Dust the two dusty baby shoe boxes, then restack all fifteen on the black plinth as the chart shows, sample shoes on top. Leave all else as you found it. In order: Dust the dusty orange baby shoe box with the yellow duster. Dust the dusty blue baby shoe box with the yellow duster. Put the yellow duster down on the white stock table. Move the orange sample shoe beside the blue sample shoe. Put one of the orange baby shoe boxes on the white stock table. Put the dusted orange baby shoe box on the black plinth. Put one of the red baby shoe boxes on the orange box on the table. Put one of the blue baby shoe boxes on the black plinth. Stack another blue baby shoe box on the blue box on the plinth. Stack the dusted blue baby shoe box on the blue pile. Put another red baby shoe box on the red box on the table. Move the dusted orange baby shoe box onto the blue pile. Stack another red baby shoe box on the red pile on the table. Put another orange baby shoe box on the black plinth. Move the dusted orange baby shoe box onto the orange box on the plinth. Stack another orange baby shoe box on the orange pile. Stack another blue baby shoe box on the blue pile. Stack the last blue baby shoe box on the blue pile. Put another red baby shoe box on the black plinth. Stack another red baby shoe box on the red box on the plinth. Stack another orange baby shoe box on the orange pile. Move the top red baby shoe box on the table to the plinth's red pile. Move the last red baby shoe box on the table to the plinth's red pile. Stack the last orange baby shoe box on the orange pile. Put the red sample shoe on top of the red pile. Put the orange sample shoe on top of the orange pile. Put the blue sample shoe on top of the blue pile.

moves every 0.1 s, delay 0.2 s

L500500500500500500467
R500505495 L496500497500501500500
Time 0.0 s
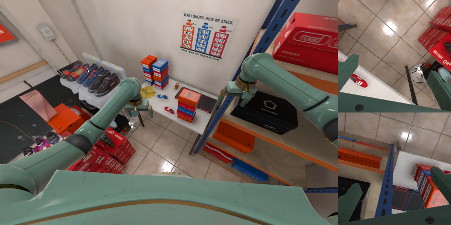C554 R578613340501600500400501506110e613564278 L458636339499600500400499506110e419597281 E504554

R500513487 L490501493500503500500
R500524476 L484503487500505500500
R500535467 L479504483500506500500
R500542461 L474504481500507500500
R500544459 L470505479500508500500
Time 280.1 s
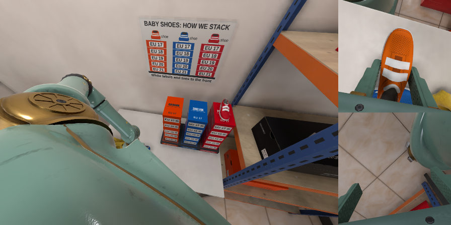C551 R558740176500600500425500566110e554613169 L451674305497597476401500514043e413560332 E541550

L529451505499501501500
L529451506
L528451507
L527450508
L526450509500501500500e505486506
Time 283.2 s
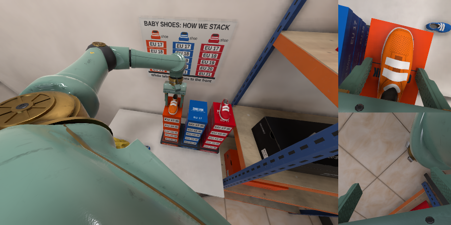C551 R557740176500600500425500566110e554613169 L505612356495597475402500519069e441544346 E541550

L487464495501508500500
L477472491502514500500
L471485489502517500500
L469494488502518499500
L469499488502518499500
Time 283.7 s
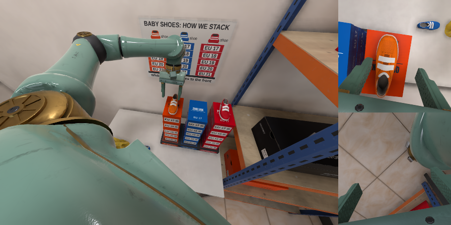C551 R557740176500600500425500566110e554613169 L498597353493598479405500533077e432538345 E541550

L470501488503518499500
L470503488503518499500
L470508487502518499500
L471520488502518498500
L472532489502518498500
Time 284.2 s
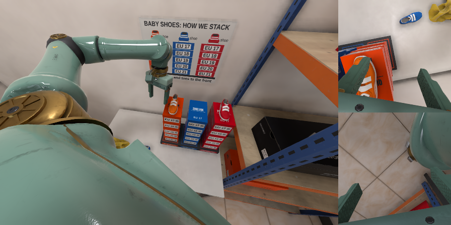C551 R557740176500600500425500566110e554613169 L480598346490599488423500564076e416539338 E541550

L473540489501517498500
L474543489501516498500
L475545489502516498500
L475545489502516497500
L475545489501515497500
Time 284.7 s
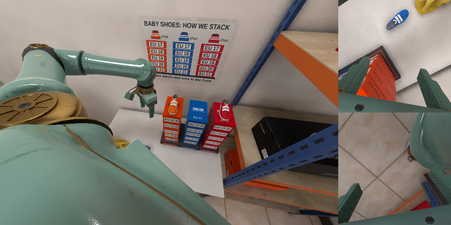C551 R557740176500600500425500566110e554613169 L468617341490599494445500583076e405543330 E541550

L474544490501515497500
L474545490502516497500
L475545489502516497500
L476544489501515497500
L476544489500515497500
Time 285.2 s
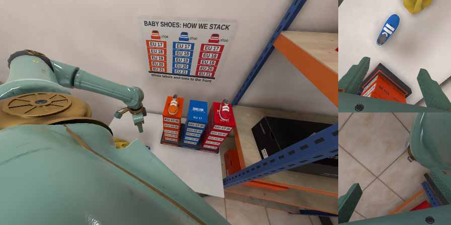C551 R557740176500600500425500566110e554613169 L453644335494600499474500597076e400544326 E541550

L475545489501516497500
L476543489501515497500
L479537490500513497500e508511506
L484528492500510498500e509510506
L492514497
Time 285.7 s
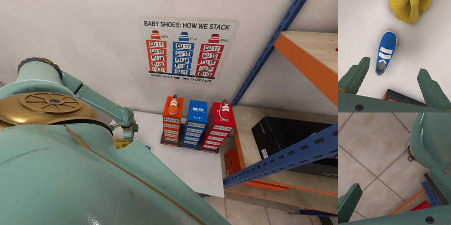C551 R557740176500600500425500566110e554613168 L441665329498600500499500600076e403551328 E541550

L497505498500502500500
hold
L500499500
L501501500
L509509499500499500500
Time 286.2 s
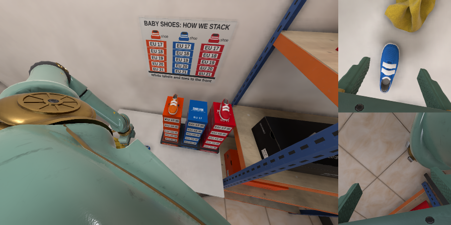C551 R557740176500600500425500566110e554613168 L438671328500600500507500600076e405552329 E541550

L518519497500498500500
L524531496500498500500
L525539495500498500500
L518538496
L507531498
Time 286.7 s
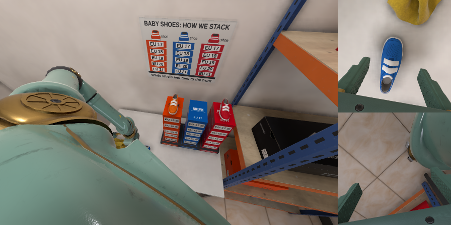C551 R557740176500600500425500566110e554613168 L446681327500600500504500600076e416564333 E541550

L501522499
L500515500
L500509500
L500505501
L500502500
